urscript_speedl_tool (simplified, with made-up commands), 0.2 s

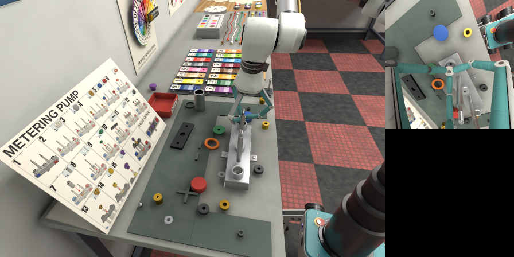R 126 492 572, -5 100 8, 32 10 -94, 16, tips 0 -14 166, 13 7 167, -13 7 167. Base. Camera 550, -5 66 75, 100 7 0

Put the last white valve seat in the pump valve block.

speedl(in_tool([0.000, 0.006, 0.047, 0.00, 0.00, 0.00]), a=5)
rq_move(254)
set_thumb([0.000, 0.000, 0.000])
set_index([0.000, 0.000, 0.000])
set_middle([0.000, 0.000, 0.000])
set_base([0.000, 0.000, 0.00])
